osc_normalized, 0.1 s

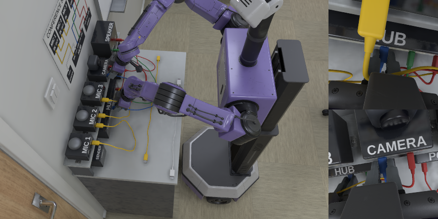R 619 -101 156, 49 -1 -87, -3 -100 0, 16. L 590 19 56, 48 -2 -88, -3 -100 0, 16. Base. Camera 308 730 1271, 4 -50 -86, -100 -6 -1

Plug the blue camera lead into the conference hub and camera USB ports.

[0.000, 0.000, 0.000, 0.000, 0.000, 0.000, 1.00, 0.000, 0.000, 0.000, 0.000, 0.000, 0.000, 1.00, 0.000, 0.000, 0.000]
